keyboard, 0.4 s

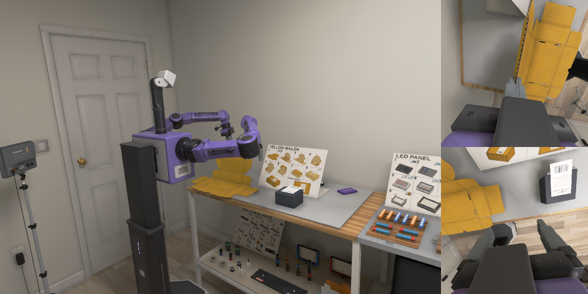R 168 385 1545, 9 99 11, 73 0 -68, 94. L 49 372 1928, 19 98 -5, -68 9 -73, 2. Base. Camera 655, -1 20 98, 100 6 0

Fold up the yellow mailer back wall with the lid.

L> f3 w1 x2
